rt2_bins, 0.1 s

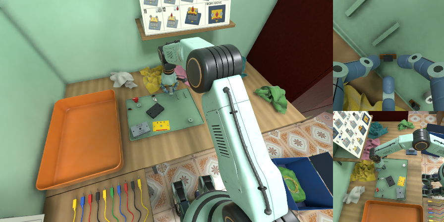R 585 75 32, -6 -7 -100, -44 90 -4, 29, tips 0 -22 147, 20 11 147, -20 11 147. Base. Camera 47 197 633, 55 -10 -83, -18 -98 0

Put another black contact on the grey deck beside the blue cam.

0 128 128 125 128 128 128 203 128 128 128 128 128 128 128 128 128 128 128 128
